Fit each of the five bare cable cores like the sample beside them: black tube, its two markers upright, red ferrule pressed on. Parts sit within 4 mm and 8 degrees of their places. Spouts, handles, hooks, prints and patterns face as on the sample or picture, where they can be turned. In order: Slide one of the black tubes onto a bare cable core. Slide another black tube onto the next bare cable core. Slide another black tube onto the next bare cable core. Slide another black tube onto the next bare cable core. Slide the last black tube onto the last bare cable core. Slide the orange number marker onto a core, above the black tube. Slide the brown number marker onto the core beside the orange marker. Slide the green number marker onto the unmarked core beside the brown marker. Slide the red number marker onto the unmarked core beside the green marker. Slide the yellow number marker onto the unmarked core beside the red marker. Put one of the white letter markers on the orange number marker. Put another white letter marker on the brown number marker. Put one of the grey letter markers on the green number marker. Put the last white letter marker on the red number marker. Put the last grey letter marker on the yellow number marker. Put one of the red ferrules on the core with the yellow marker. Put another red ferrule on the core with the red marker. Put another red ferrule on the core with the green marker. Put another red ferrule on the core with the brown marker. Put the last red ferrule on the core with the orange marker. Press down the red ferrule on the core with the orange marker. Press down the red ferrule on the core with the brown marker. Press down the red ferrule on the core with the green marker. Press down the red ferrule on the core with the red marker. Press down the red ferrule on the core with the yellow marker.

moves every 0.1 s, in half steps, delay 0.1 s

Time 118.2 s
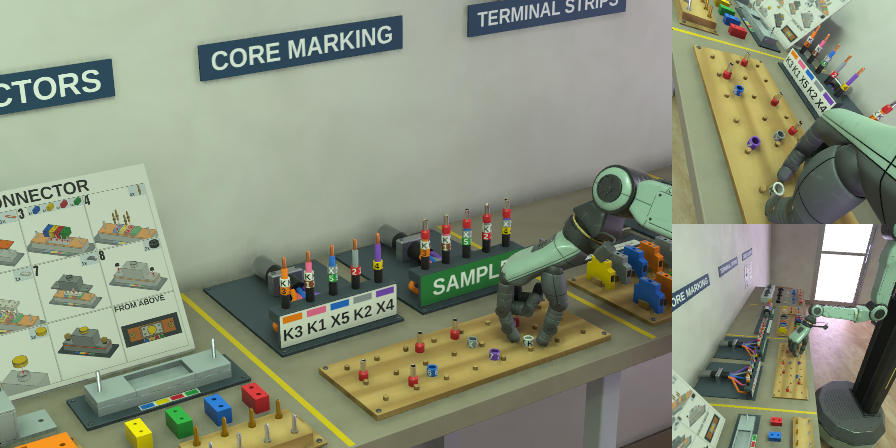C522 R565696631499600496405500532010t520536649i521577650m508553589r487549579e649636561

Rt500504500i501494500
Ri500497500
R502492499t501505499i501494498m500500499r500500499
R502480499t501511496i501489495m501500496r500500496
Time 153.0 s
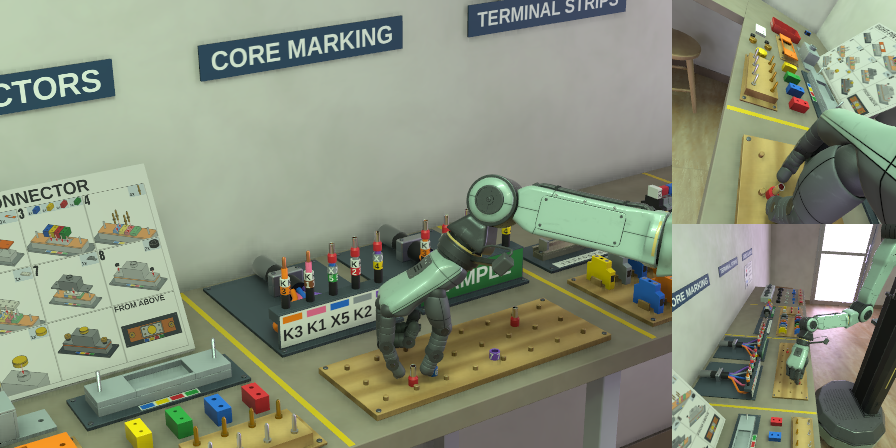C522 R520693603501600493400500491008t519536648i521576650m508552589r486549580e626634575

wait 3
R499500498t500503500i500496500
R499502498t500504500i500494500
R500502500t500504500i501494500
Rt500504500i501494500
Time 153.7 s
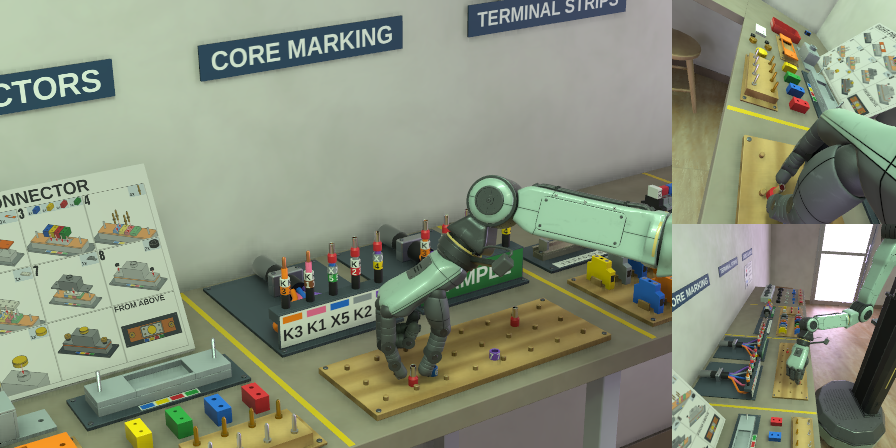C522 R520693602501600493400500491004t519539648i521571651m508552589r486549580e626634575

Rt500504500i501494500
R500498500t500504500i501494500
R500490500t500499500
R500478500t501503499i501495498m500500499r500500499
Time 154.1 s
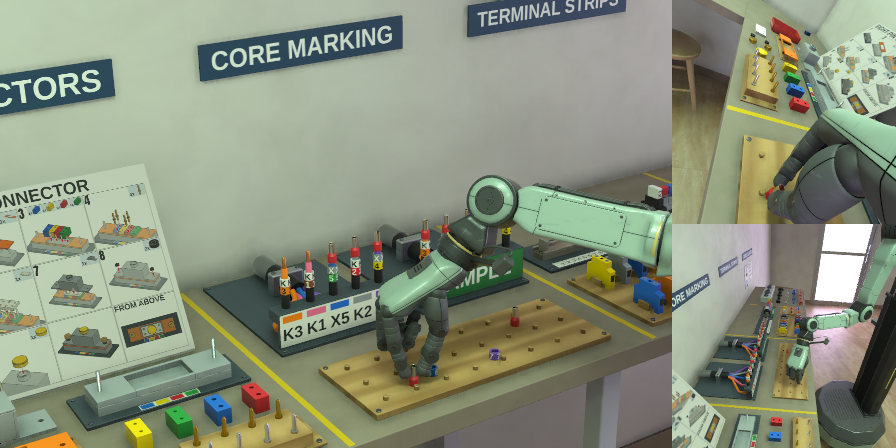C522 R520693602501600493400500491000t519542649i522567651m508552589r486549580e626634575

R498456501t501508497i501492496m500500497r500500496
R496434505t501512496i501491496m500500496
R488416515t501511497m500500496r500500496
R478408526m500500496r500500497
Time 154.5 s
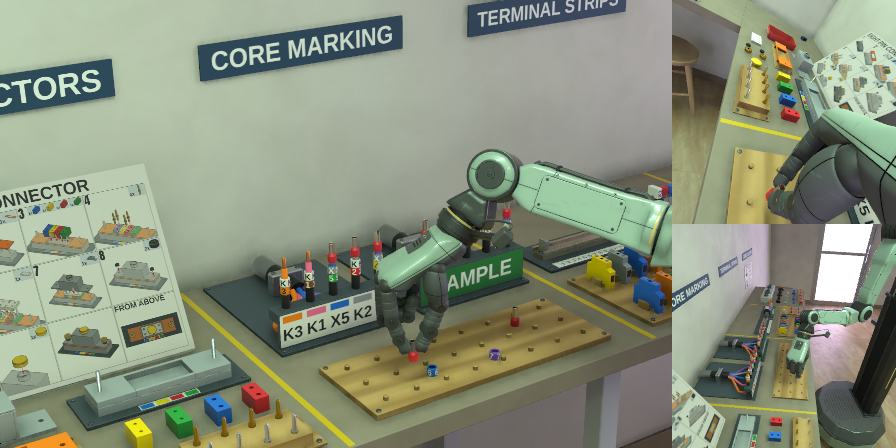C522 R519682603500600493400500492000t519543648i522565650m508552586r486549576e626634575

R464410540m500500496r500500497
R455420552i502490497m500500496r500501497
R445434563m500500496r500501497
R438446570
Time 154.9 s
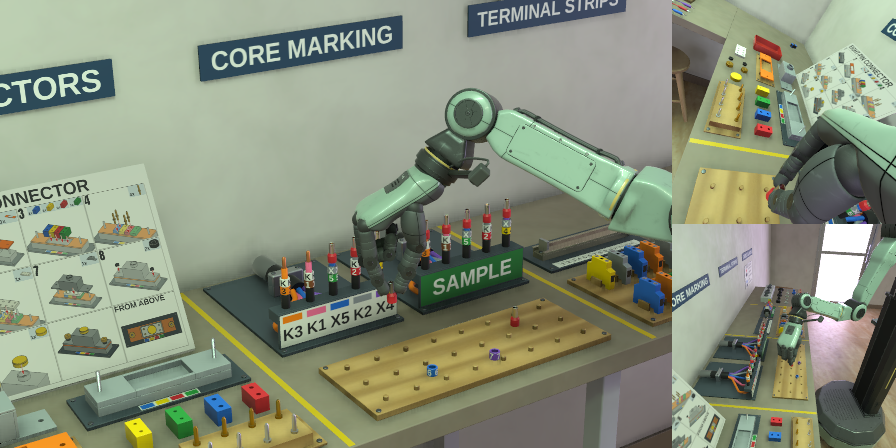C522 R511663613500600493400500492000t519543648i522566650m508552581r486549573e615630582

R434458575m500500496r500501497
R432470576
R434484575
R434494572m500502499r500501498
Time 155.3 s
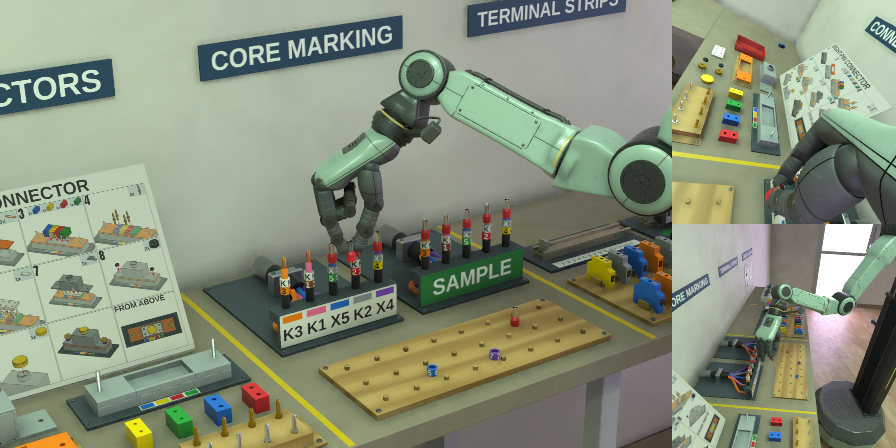C522 R496655629501600493400501491000t519543648i523565650m508552577r486550569e598620595

R442504565
R451510557
R465512541
R477508524
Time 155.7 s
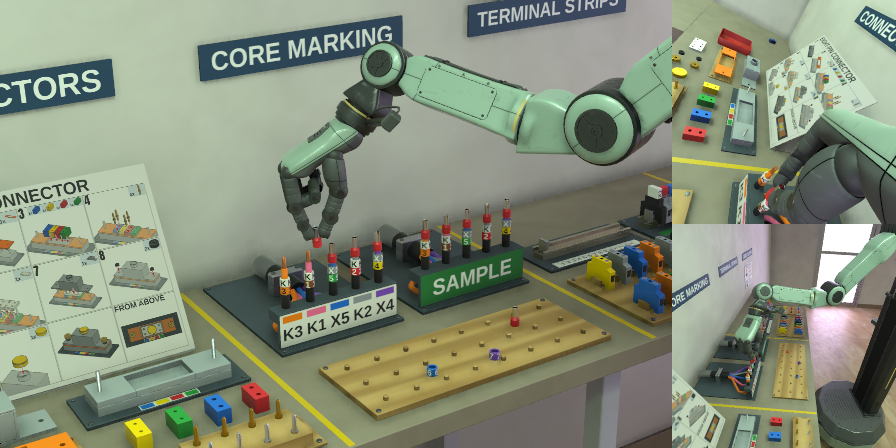C522 R484656643501600492400501491000t519543648i523565650m508554576r486551568e585606606

R490506511
hold
hold
hold
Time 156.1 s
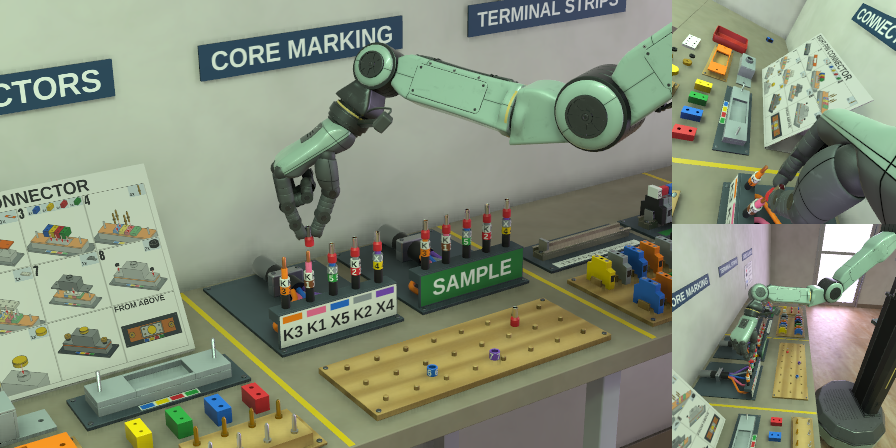C522 R482656645501600493400500491000t519543648i523565650m508554576r486551568e583602608

hold
R497508499499500506500
R497516499498500511500
R500530500
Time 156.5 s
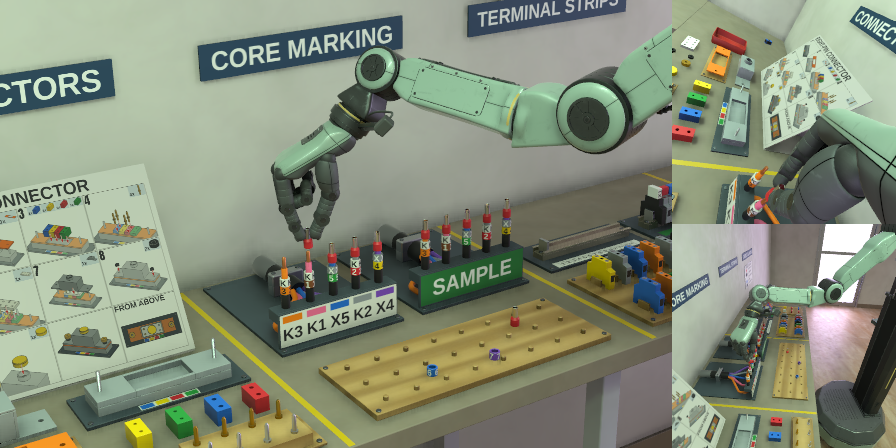C522 R482658645498600492400497491000t519543648i523565650m508554576r486551568e583603608

R501538502
R501534502
R500524500
R500512500
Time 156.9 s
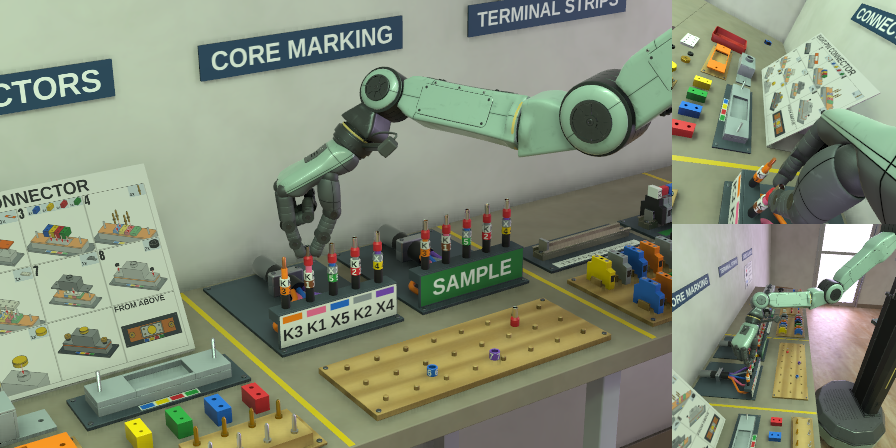C522 R482665645496600492400495491000t519543648i523565650m508554576r486551568e584604608

hold
hold
Rt503510497
Rt502507498i501493497
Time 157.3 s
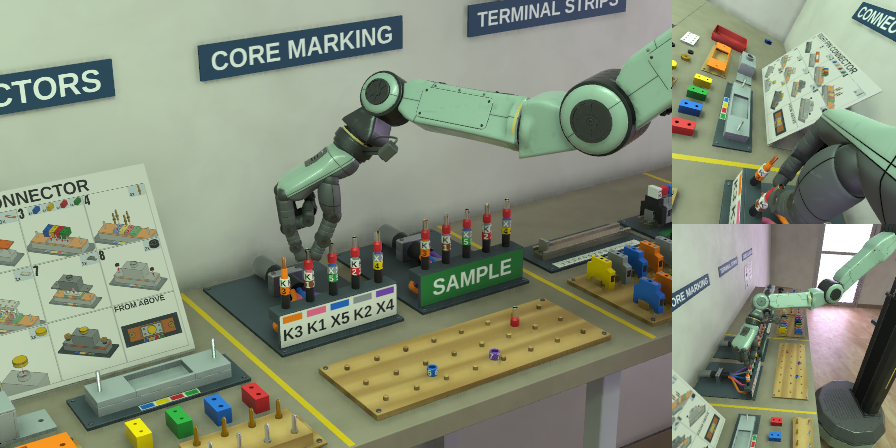C522 R482666645496600492400495491000t519543648i523565650m508554576r486551568e584603608

Rt500502499i500498499
R500502500t499500500i500501500
Rt499499500
Ri500501500
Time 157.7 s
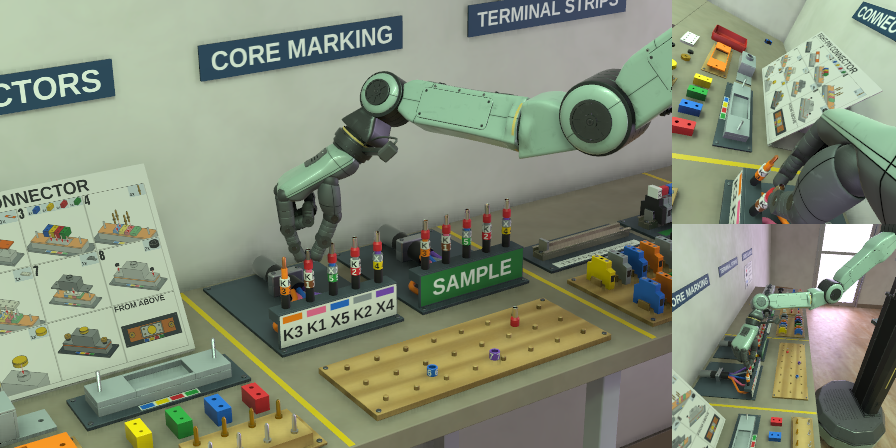C522 R482666645496600492400495491000t519541648i523567650m508554576r486551568e584603608

Rt500499500i500501500
R500498500t500497500i500503500
R500490500t500493500i499509500m500499503r500499503
R503480501m500499504r500498507
R517468501t500497500m500498509r500497508
R538462500i499502500m500499505r500498508
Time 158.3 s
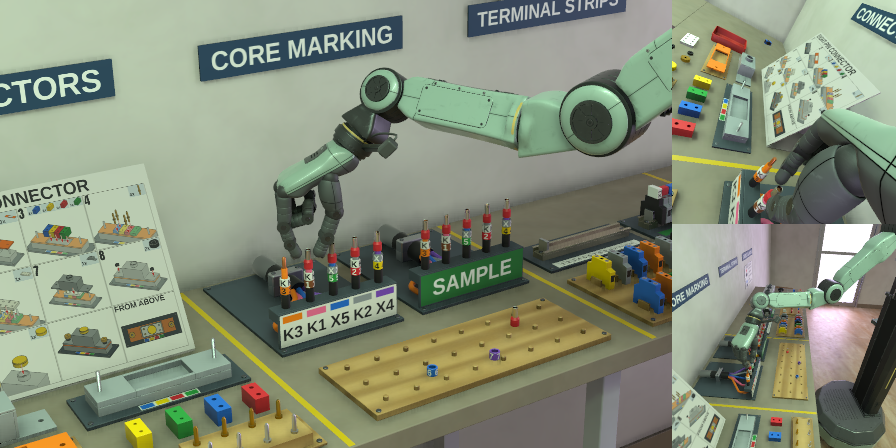C522 R482664645496600492400495491009t519535649i522574650m508553579r486550571e585604608

R565472502t500502500
R587486502m500500503r500500503
R601500502499498498500r500500502
R605510505500498496500
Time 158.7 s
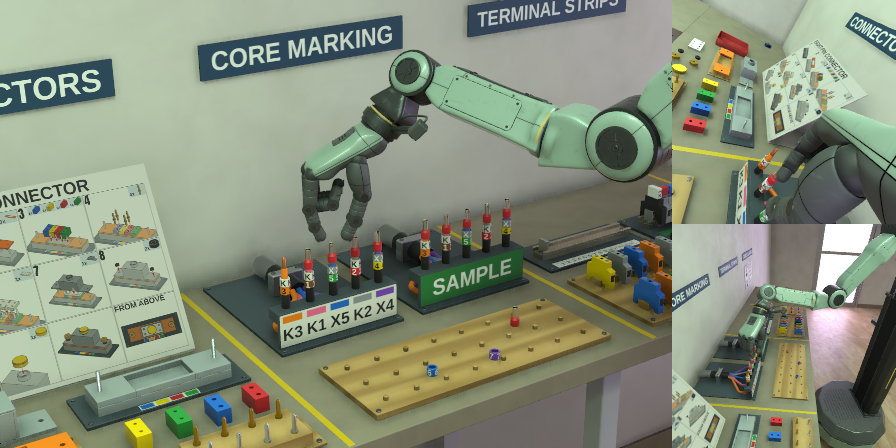C522 R495658645495600493400495492009t519536649i521576650m508552584r486548578e595613605

R605518505m499500503
R605522502500500496500
R605526502m500500503
R604530503
